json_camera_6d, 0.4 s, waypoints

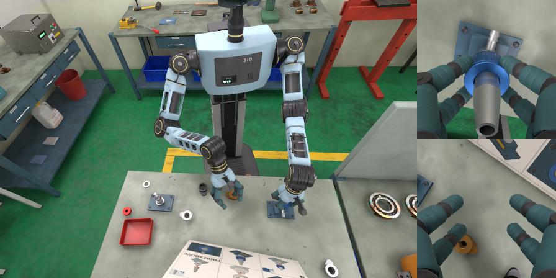R 80 226 780, 30 89 35, -90 38 -21, 47, tips 19 -32 131, 19 32 131, -19 32 131, -19 -32 131. L 303 247 821, 7 61 79, -98 19 -5, 25, tips 20 21 130, 19 -21 131, -19 -21 131, -19 22 130. Base. Camera 923, -7 -60 -79
{"right": {"position": [0.080, 0.226, 0.780], "rotation": [0.319, 0.258, -0.912, -0.901, 0.382, -0.207], "gripper": 0.047, "thumb": [0.019, -0.032, 0.131], "index": [0.019, 0.032, 0.131], "middle": [-0.019, 0.032, 0.131], "ring": [-0.019, -0.032, 0.131]}, "left": {"position": [0.303, 0.247, 0.821], "rotation": [0.182, 0.773, -0.608, -0.981, 0.189, -0.053], "gripper": 0.025, "thumb": [0.020, 0.021, 0.130], "index": [0.019, -0.021, 0.131], "middle": [-0.019, -0.021, 0.131], "ring": [-0.019, 0.022, 0.130]}, "base": [0.000, 0.000, 0.000]}

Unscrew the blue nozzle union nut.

{"right": {"position": [0.080, 0.226, 0.780], "rotation": [0.319, 0.258, -0.912, -0.901, 0.382, -0.207], "gripper": 0.047, "thumb": [0.019, -0.032, 0.131], "index": [0.019, 0.032, 0.131], "middle": [-0.019, 0.032, 0.131], "ring": [-0.019, -0.032, 0.131]}, "left": {"position": [0.302, 0.248, 0.823], "rotation": [0.181, 0.773, -0.608, -0.981, 0.188, -0.053], "gripper": 0.011, "thumb": [0.019, 0.010, 0.126], "index": [0.019, -0.002, 0.123], "middle": [-0.018, -0.004, 0.124], "ring": [-0.018, 0.004, 0.124]}, "base": [0.000, 0.000, 0.000]}
